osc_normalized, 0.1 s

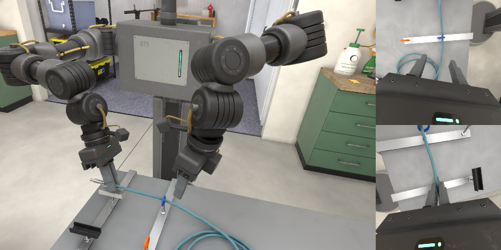R 570 23 66, 21 37 -91, 97 1 23, 6. L 586 219 142, -7 -20 -98, -96 27 1, 56. Camera 977 284 514, -86 -16 -48, -22 97 7

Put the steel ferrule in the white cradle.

[-0.001, 0.064, -0.008, 0.000, 0.000, 0.000, 1.00, 0.000, 0.000, 0.000, 0.000, 0.000, 0.000, -0.02]
